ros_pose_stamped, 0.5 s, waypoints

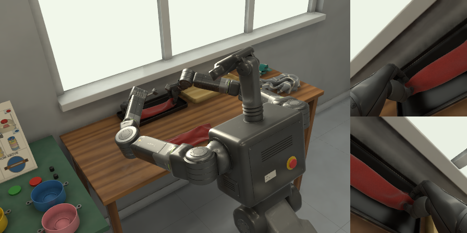R 754 -113 23, 10 0 -100, 100 -1 10, 0, tips 16 40 124, 17 56 125, 7 45 63, -10 43 56, -22 42 51. L 757 128 24, 10 0 -100, -100 0 -10, 0, tips 15 -39 124, 16 -55 125, 7 -45 63, -10 -43 56, -22 -42 51. Base. Camera -550 696 937, 71 -44 -55, -56 -82 -6
right_pose: {position: {x: 0.7536, y: -0.1129, z: 0.0225}, orientation: {x: 0.708, y: 0.704, z: 0.034, w: 0.035}}
right_gripper: {position: 0.0000}
right_thumb: {thumb_x: 0.0158, thumb_y: 0.0400, thumb_z: 0.1236}
right_index: {index_x: 0.0167, index_y: 0.0557, index_z: 0.1247}
right_middle: {middle_x: 0.0067, middle_y: 0.0450, middle_z: 0.0631}
right_ring: {ring_x: -0.0097, ring_y: 0.0426, ring_z: 0.0560}
right_little: {little_x: -0.0219, little_y: 0.0416, little_z: 0.0509}
left_pose: {position: {x: 0.7569, y: 0.1275, z: 0.0236}, orientation: {x: -0.706, y: 0.707, z: -0.032, w: 0.035}}
left_gripper: {position: 0.0000}
left_thumb: {thumb_x: 0.0154, thumb_y: -0.0393, thumb_z: 0.1235}
left_index: {index_x: 0.0165, index_y: -0.0550, index_z: 0.1248}
left_middle: {middle_x: 0.0066, middle_y: -0.0452, middle_z: 0.0630}
left_ring: {ring_x: -0.0098, ring_y: -0.0432, ring_z: 0.0561}
left_little: {little_x: -0.0221, little_y: -0.0420, little_z: 0.0511}
base: {forward: 0.0000, left: 0.0000, turn_left: 0.000}

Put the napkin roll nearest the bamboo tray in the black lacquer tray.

right_pose: {position: {x: 0.7691, y: -0.1128, z: 0.0219}, orientation: {x: 0.709, y: 0.705, z: 0.019, w: 0.025}}
right_thumb: {thumb_x: 0.0165, thumb_y: 0.0496, thumb_z: 0.1203}
right_index: {index_x: 0.0182, index_y: 0.0455, index_z: 0.1207}
right_middle: {middle_x: 0.0067, middle_y: 0.0450, middle_z: 0.0629}
right_ring: {ring_x: -0.0098, ring_y: 0.0428, ring_z: 0.0559}
right_little: {little_x: -0.0215, little_y: 0.0416, little_z: 0.0508}
left_pose: {position: {x: 0.7726, y: 0.1278, z: 0.0225}, orientation: {x: -0.705, y: 0.709, z: -0.020, w: 0.023}}
left_thumb: {thumb_x: 0.0163, thumb_y: -0.0499, thumb_z: 0.1197}
left_index: {index_x: 0.0182, index_y: -0.0446, index_z: 0.1208}
left_middle: {middle_x: 0.0066, middle_y: -0.0452, middle_z: 0.0629}
left_ring: {ring_x: -0.0099, ring_y: -0.0434, ring_z: 0.0559}
left_little: {little_x: -0.0217, little_y: -0.0417, little_z: 0.0518}
base: {forward: -0.0001, left: -0.0001, turn_left: 0.000}
